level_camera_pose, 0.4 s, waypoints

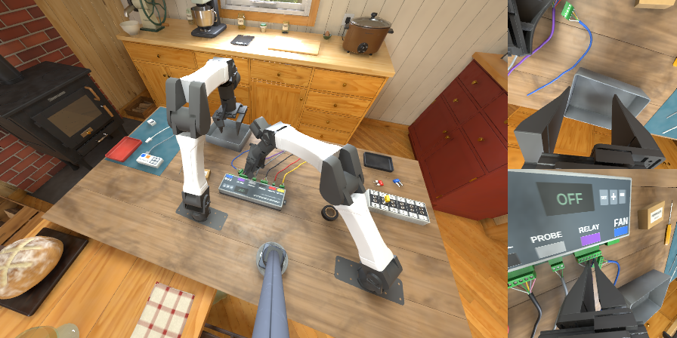R -37 600 409, -50 87 7, -84 -50 19, 7. L -107 510 563, 5 100 -1, -97 5 25, 73. Camera 635, 0 81 58, 100 0 0
R491650352450587507416450519007 L473628391505600499403505525073

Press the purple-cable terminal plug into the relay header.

R491651352450586507416450519007
